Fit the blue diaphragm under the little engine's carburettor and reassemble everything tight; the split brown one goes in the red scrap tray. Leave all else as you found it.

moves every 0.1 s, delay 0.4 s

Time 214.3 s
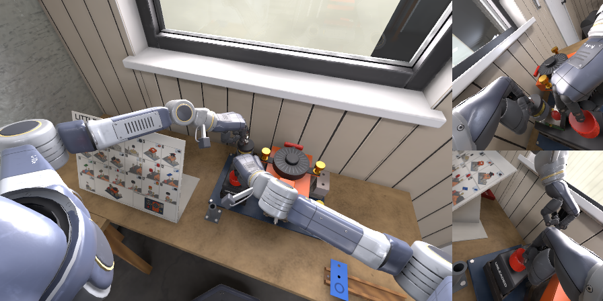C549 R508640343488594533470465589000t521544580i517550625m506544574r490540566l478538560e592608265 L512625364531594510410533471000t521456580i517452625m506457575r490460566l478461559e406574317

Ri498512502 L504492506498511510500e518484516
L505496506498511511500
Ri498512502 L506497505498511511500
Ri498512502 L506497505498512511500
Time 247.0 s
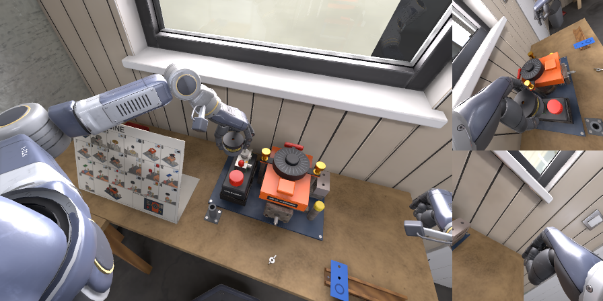C549 R621625306519591536540459582000t521544580i517548625m506544574r490540566l478538560e610587187 L501610344500600501400500492051t516487625i524420625m506422625r490458556l478459551e404569315

L480540470500509500500e486524471
L482542473499508500500e489523472
L483543474499508501500e492522473
L483544474500508501500e493518473
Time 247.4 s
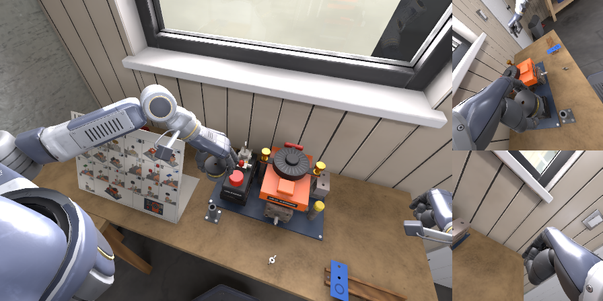C549 R621625306519591536540459582000t521544580i517548625m506544574r490540566l478538560e610587187 L490620328500600501401500510051t516487625i524420625m506422625r490458556l478459551e394577302

L483544474500508500500e493515472
L483543474500508500500e494513473
L484543476500507500500e497512477
L486542480500506500500
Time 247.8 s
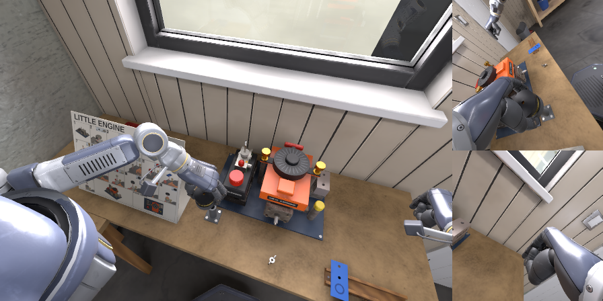C549 R621625306519591536540459582000t521544580i517548625m506544574r490540566l478538560e611587187 L482640316500600500403500523051t516487625i524420625m506422625r490458556l478459551e389586290

L491538487500504500500
L497533494
L499524499
L499515499
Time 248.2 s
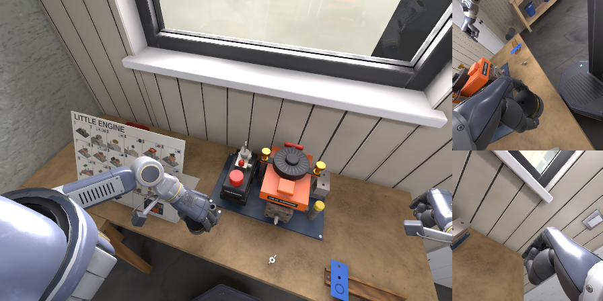C549 R621625306519591536540459582000t521544580i517548625m506544574r490540566l478538560e611587187 L475659306500600500406500533051t516487625i524420625m506422625r490458556l478459551e387592279

L499506499
L500501499
hold
hold
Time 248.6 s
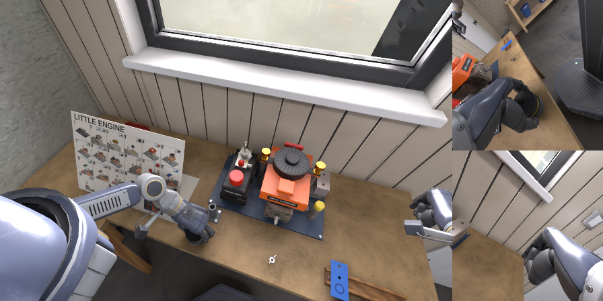C549 R621625306519591536540459582000t521544580i517548625m506544574r490540566l478538560e611587187 L474670305500600500406500534051t516487625i524420625m506422625r490458556l478459551e389597277

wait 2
Lt500492500i500504500m500504500
Lt501500500i500501500m500501500
Lt500501500i500498500m500498500
Lt500502500i500497500m500497500
Lt500503500i500496500m500496500
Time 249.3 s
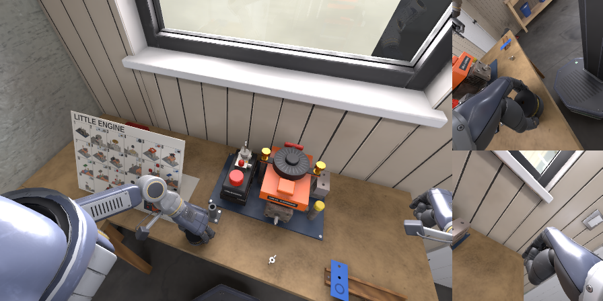C549 R621625306519591536540459582000t521544580i517548625m506544574r490540566l478538560e611587187 L474670305500600500406500534051t516487625i524420625m506422625r490458556l478459551e389597277

Lt500507500i500493500m500492500r500501502l500501501
Lt500507500i500492500m500491500r501503503l501503503
Lt499505500r500502506l501502505
Lr500501504
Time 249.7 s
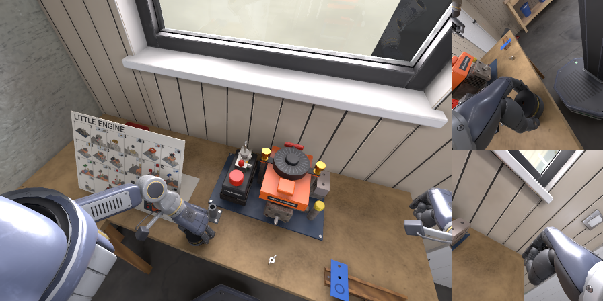C549 R621625306519591536540459582000t521544580i517548625m506544574r490540566l478538560e611587187 L474670305500600500406500534056t516489625i524418625m506419625r490458556l478459551e389597277

Lr500500503
L499497500r500500502l500500502
L499491499r500500502
L500483499r500500502l500500502
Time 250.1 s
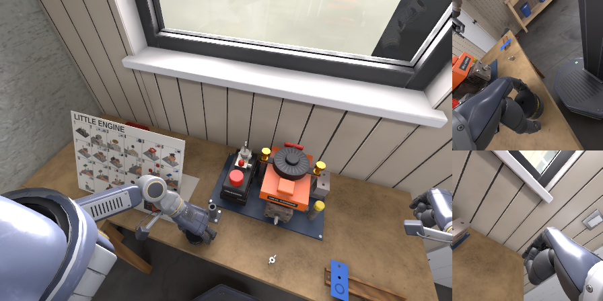C549 R621625306519591536540459582000t521544580i517548625m506544574r490540566l478538560e611587187 L474670305500600500406500534071t515496625i524410626m506410625r490460560l479461555e389597277

L500477499r500500502l501500502
L502470504500499500500t500493500i500508500m500508500r500500503l501500502
L507462511500497500500t500490500i500511500m500512500
L513459520500494500500t500490500i500511500m500512500e502488522
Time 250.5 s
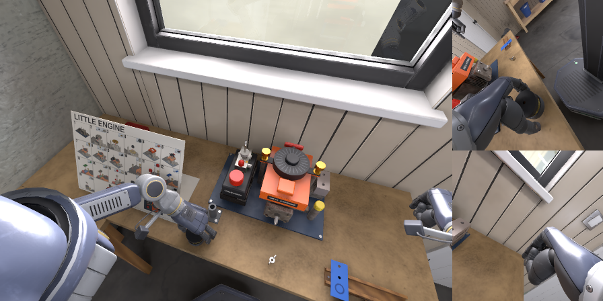C549 R621625306519591536540459582000t521544580i517548625m506544574r490540566l478538560e611587187 L474668305500600500406500534072t515497625i524410626m506410625r490460563l478461557e389595277

L518461527500491500500t500490500i500510500m500505500e506489529
L521464531500490500500t500492500i500505500m500505500e510491533
L522464532500490500500t500498500i500504500e512490534
L521464532500490500500t500502500i500501500m500501500e513487533
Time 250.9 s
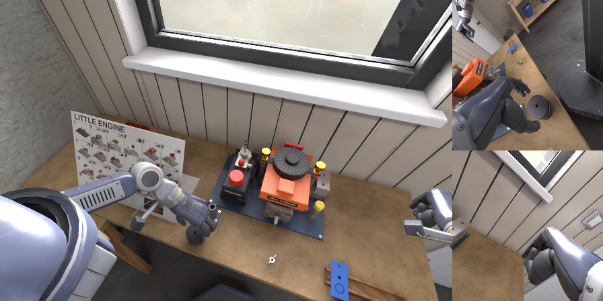C549 R621625306519591536540459582000t521544580i517548625m506544574r490540566l478538560e611587187 L477653309500600500405500531057t515490625i524418626m506419625r490460566l479461559e388590283

L521464532500489500500t500497499i500503499m500502499r500500499e514484532
L521464532501489500500t500497500i500501500m500501500r500499500e516482532
L522464532501490499500t500494499i500503499m500503499r500500499e517482530
L522465533501490499500t500499500i500499500m500500501r500500501e519480529
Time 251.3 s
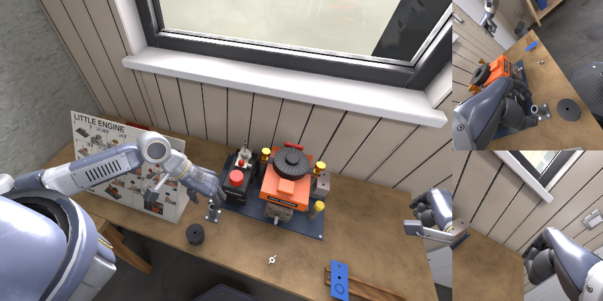C549 R621625306519591536540459582000t521544580i517548625m506544574r490540566l478538560e611587187 L486637322499600500401499517043t515483625i524425626m506425625r490460566l479461559e393585297

L522468534500489500500t500501500e521479528
L524476536500488500500e525482527
L527486540501487500500e527486525
L527497541501487499500e528491522
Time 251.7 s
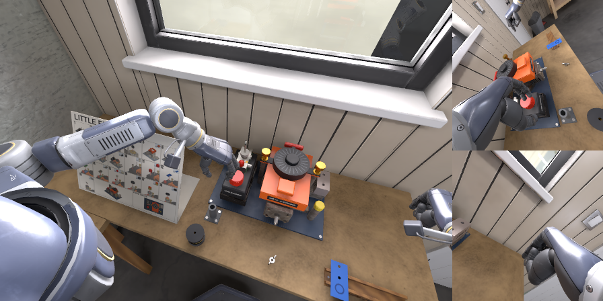C549 R621625306519591536540459582000t521544580i517548625m506544574r490540566l478538560e610587187 L496621337500600500400500501037t515479624i524428625m506426625r490460566l479461559e401577311

L524509538501488499500r500500499
L519515530501490500500
L513514520501493500500
L506510511
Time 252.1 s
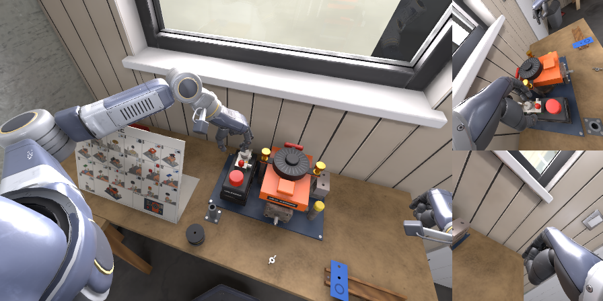C549 R621625306519591536540459582000t521544580i517548625m506544574r490540566l478538560e610587187 L507613353500600500402499482040t515481624i524426625m506425626r490460567l479461559e413571322

L501505504500499500500
hold
hold
hold
